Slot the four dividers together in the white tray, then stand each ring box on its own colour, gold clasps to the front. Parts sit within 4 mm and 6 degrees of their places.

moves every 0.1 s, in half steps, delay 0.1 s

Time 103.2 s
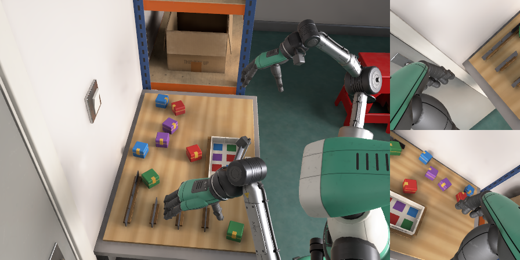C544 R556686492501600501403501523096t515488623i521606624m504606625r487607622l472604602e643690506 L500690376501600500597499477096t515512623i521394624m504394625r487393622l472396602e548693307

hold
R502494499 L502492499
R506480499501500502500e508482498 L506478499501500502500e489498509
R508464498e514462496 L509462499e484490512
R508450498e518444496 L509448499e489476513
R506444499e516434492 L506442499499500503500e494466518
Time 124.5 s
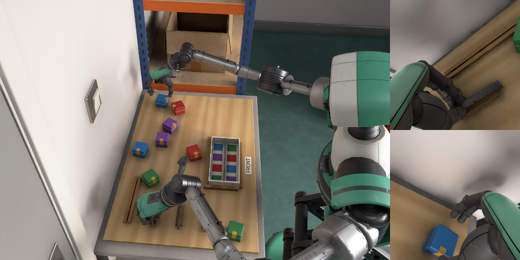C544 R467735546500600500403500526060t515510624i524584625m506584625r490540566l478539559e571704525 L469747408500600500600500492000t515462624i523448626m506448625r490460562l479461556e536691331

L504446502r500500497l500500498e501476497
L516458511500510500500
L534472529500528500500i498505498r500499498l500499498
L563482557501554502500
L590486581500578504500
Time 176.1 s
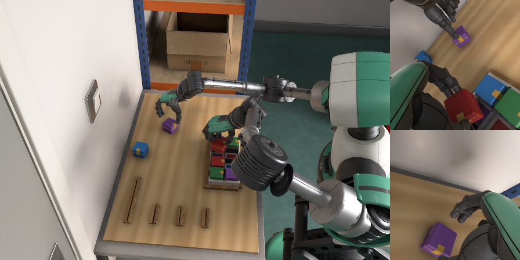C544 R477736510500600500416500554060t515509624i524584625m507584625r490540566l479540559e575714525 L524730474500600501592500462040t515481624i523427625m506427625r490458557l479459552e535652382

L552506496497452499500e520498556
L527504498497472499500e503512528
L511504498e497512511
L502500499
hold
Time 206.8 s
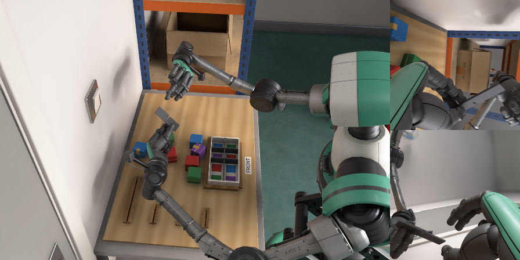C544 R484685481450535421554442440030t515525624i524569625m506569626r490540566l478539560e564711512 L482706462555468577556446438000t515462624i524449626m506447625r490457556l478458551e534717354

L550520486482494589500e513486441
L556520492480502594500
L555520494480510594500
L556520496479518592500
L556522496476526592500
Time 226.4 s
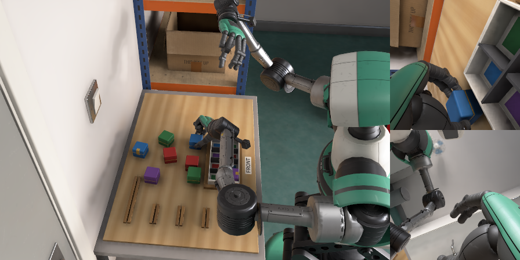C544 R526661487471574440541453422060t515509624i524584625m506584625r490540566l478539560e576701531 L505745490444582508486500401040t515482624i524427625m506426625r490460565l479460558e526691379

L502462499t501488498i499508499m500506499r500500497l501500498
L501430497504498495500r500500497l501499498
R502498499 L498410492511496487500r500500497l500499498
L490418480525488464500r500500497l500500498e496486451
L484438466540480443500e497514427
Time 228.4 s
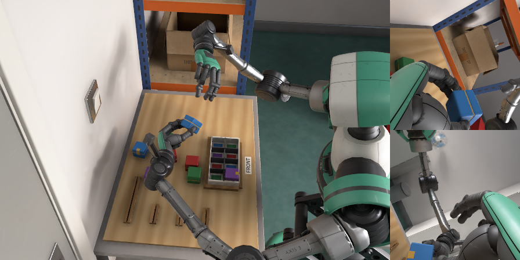C544 R506680471471574439541452422060t515509624i524584625m506584625r490540566l478539560e570708522 L494702460576488564557464426040t514482624i523428626m506427625r490458556l478458551e531710351

R472530477 L496490486504510460500e508530521
R488512491 L500494496503506482500e505516511
hold
L502500499
R502498499 L502498499500500500500
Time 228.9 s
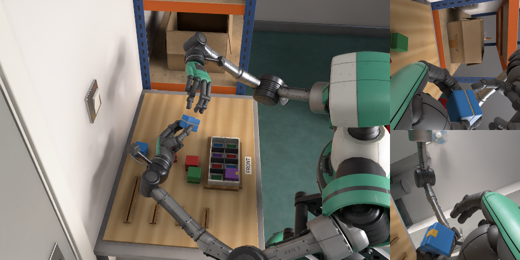C544 R501686467471574439541452422060t516509624i524584625m506584625r490540566l478539560e567710518 L493699457574467559541453422040t514482624i523428626m506427625r490458556l478458551e533716355

Lt502488498r500499500
hold
R501500497t499503500i500497500m500497500 L500500500
R499510487505502504500t499506500i500495500m500495500
R496520474509502506500i500495500
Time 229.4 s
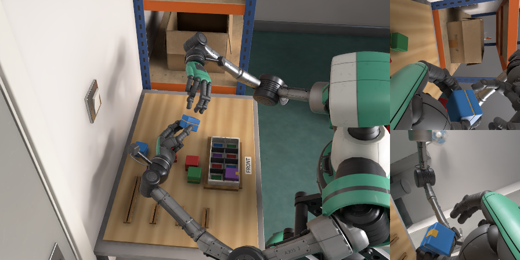C544 R501686467470574439541453422057t515511624i524583625m506583625r490540566l478539560e568710518 L493699457574467559541453422040t515482624i523428626m506427625r490457556l478458551e533716355

R495524473t500505500i500495500m500495500
R493524476t500504500i500495500m500495500
R494516487t500504500i500495500m500495500
Rt500504500i500495500m500495500
Rt500499500i500495500m500495500
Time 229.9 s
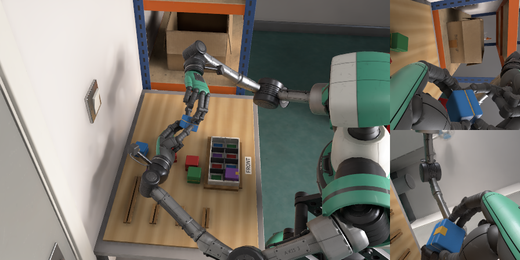C544 R499691462468575442542457420043t515517624i524575625m506575625r490540566l478539560e568712517 L493699457574467559541453422040t515482624i523428626m506427625r490457556l478458551e533716355

Rt500499500i500501500m501500500
Rt501505499i500499499m500499499r500500499l501500499
R500500500t501511499i499498500m500497499r500500497l501500497
Rt501512498i499495499m500494498
Rr500500497l501500497
Rt500511498i500493499m500493498r500500497l501501497
hold
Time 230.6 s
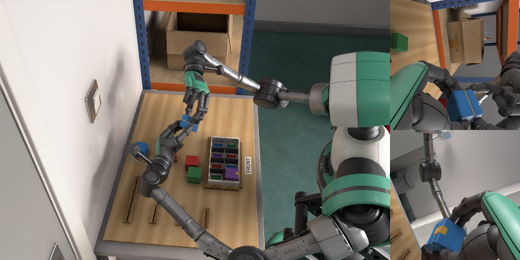C544 R499691462468575442542457420040t515519624i523574625m506573625r490540563l479539557e568712517 L493699457574467559541453422040t515482624i523428626m506427625r490457556l478458551e533716355

Rr500500497l500500498
Rr500500497l500500498
Lt501491499i500505499m499504499
Rr500501497l500501498 Lt500497500i500502500m500501500
Lt500501500i500499500m500499500
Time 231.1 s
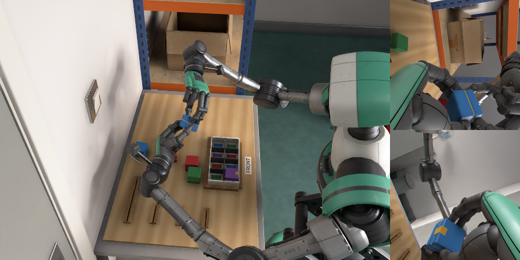C544 R499691462468575442542456420040t515518624i524573625m506573625r490540559l479540553e568712517 L493699457574467559541453422040t515482624i524428626m506427625r490457556l478458551e533716355

Lt500501500
Lt500502500i500498500m500498500
Rr500501499l500501499 Lt500502500i500497500m500497500
Lt500505500i500493500m500494500r500501501l500501501
Lt500507500i500490500m500491500r500501502
Rr499501499 Lt500505500r500502506l501502505
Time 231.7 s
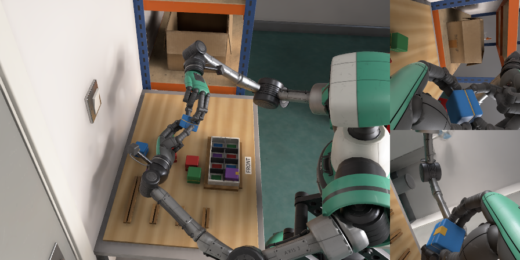C544 R499691462468575442542457420040t515518624i524573625m507573625r490542557l478541551e568712517 L493699457574467559541453422051t515487625i524422626m506421626r490458556l478459551e533716355

Lr500501504l501501504
Lr500503504l501501506
Lr500502503
Lr500501503l500501504
Ll500500502
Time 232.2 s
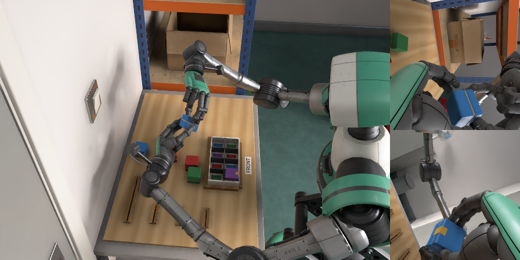C544 R499691462468575442542457420040t515518624i524573625m507573625r490542556l478541551e568712517 L493699457574467559541453422060t515491624i524415626m506416625r490461563l479460558e533716355

Lr500499502l500500501
hold
L499500498
L489504490r500500501
R501496502 L477508481499500503500
R506490510502500499500 L464512473491498515500
R514490519504502495500 L460512468481498530500
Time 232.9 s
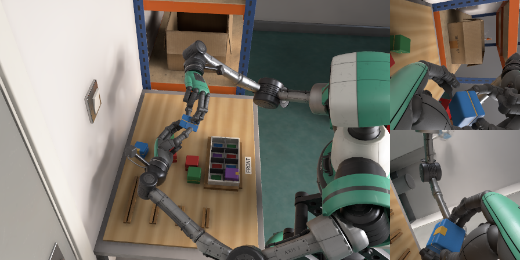C544 R499691462468575442542457420040t515518624i524573625m507573625r490542556l478541551e568712517 L491700455574467559541453422061t515491624i524415626m506416625r490460566l479461559e532716356

R533512534516510483500e525496534 L469502477469498552500
R547544546526518470500e544504548 L485492488457500568500
R557574554535526462500e557510554 L495486496454500578500
R561592557540528459500e561512554 L498488497452502579500
R559598555544530461500 L498490497452504579500
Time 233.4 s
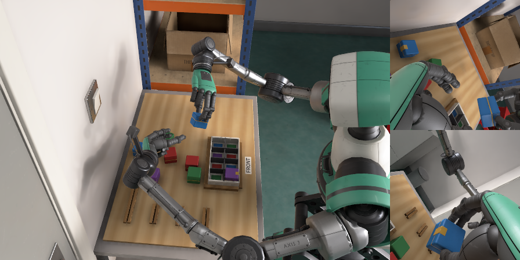C544 R508699472477589460524465410040t515518624i524573625m507573625r490542556l478541551e575712526 L485702450576521561563457436061t515491624i524415626m506416625r490460566l479461559e528701354

R557600552545532463500 L499492498451504577500
R548602543541528470500 L501492502452506574500
R538600535531522478500 L503494501453506569500
R521580520517512490500 L503496501464506552500
R509552506 L501498502478504532500e503468501
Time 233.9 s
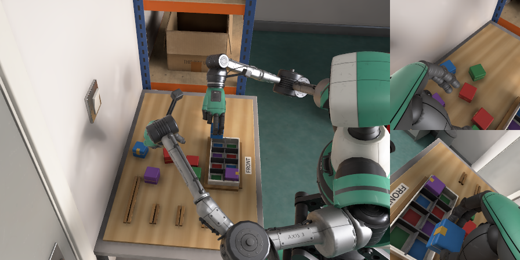C544 R522726485499600497494497400040t515518624i524573625m507573625r490542556l478541551e590715536 L483703449542584533582481446061t515491624i524415626m506416625r490460566l479461559e527685352

R502526499 L500500500491502515500
R499508498
hold
L500498500500500500500
hold
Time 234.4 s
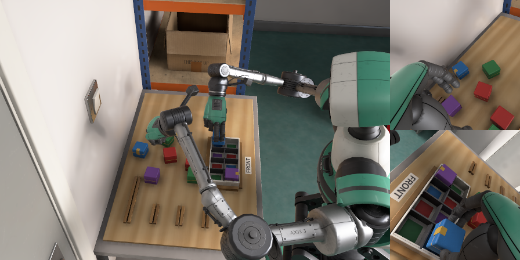C544 R523733486500600500492500400040t515518624i524573625m507573625r490542556l478541551e593717537 L483703449529593524583488446061t515491624i524415626m506416625r490460566l479461559e528680352

hold
R499502498501500497500
R498508497502500496500t502511499i499494499m500495499
R499520498
R502532499
R503534501
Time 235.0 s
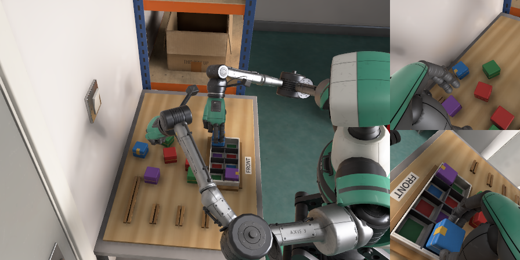C544 R523735486502600501492501400040t515518624i524573625m507573625r490542556l478541551e593718536 L483703449529593524583488446061t515491624i524415626m506416625r490460566l479461559e528680352

R502528499
R500516500
hold
hold
Rt500512498
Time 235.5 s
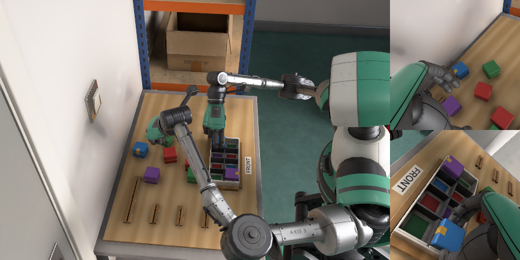C544 R523741486502600501492501400040t516518624i524573625m507573625r490542556l478541551e595720536 L483703449529593524583488446061t515491624i524415626m506416625r490460566l479461559e528680352

Rt500509498i500496499m500496499 L500502500498500501500
R500500500t500503500i500498500m500499500 L495510503489498505500
R500502500t500499500i500501500m500501500 L487524510477492509500
Rt500499500m500501500 L476552522455486518500
R500500500t500498500i500502500m500502500 L465578531435480528500
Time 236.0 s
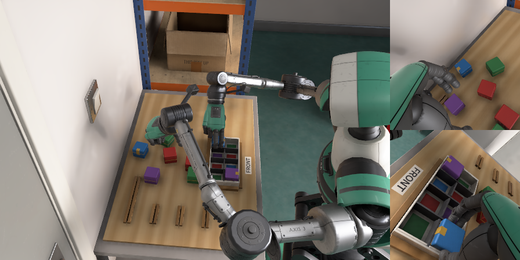C544 R523741486502600501492501400042t515517624i524573625m507574625r490542556l478541551e595720536 L481706449526595517585486449061t515491624i524415626m506416625r490460566l479461559e527679355

R500486500t501498500i500503500m500503500 L458590535425474539500
R500470500t501495500i500506500m500507500r500499501l500499501 L455596534424472544500
R500458500t500493500i500509500m500509500r501497503l501498503 L456596532429476546500
R500456500500502500500r500498506l501498505 L463592527440482544500
R501460502499504498500t499497500 L478572518462488530500e532558598
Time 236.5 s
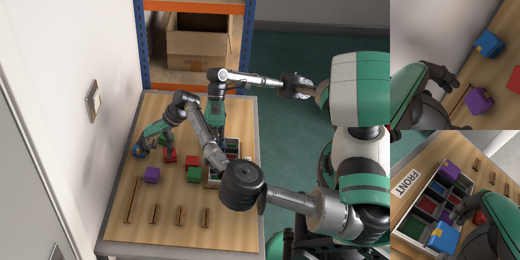C544 R523737486501600501492501400053t516512624i524580625m507581625r490541557l478540552e593718536 L470728455499592460597490476061t515491624i524415626m506416625r490460566l479461559e529677389

R497462507496510500500r500500503 L491548508482494516500e519552547
R489456521487530501500r500500502l500500502 L497524499
R484448538477554500500r500500502
R480446552467570497500r500500502l500500502
R479446557464576494500r500500502e561486531 L501500502
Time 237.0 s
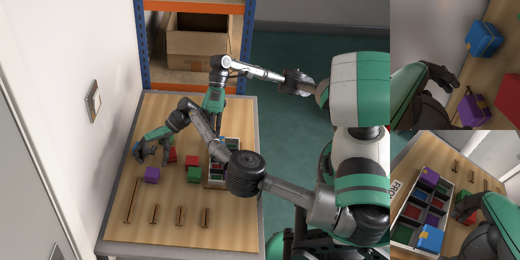C544 R521725490501600492471492404060t515509624i524584625m507584625r490540563l478539557e596716539 L466739456490582444598500482061t515491624i524415626m506416625r490460566l479461559e533686403

R475446560462578488500r500500502l501500502
R476446557463576482500r500500502 L500500500
R476448557463572478500
R479452553465566477500
R484464538471550480500
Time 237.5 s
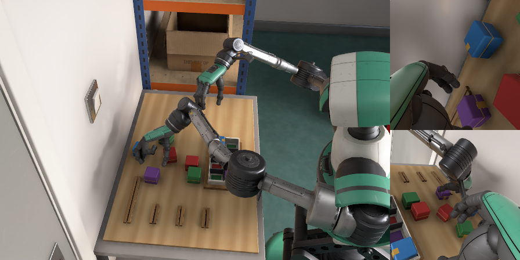C544 R514711503497592460417475450060t515509624i524584625m507584625r490540566l479539559e609711545 L466739456490582444598500482061t515491624i524415626m506416625r490460566l479461559e533687403

R490478522482532485500
R495490510491516494500
hold
hold
hold
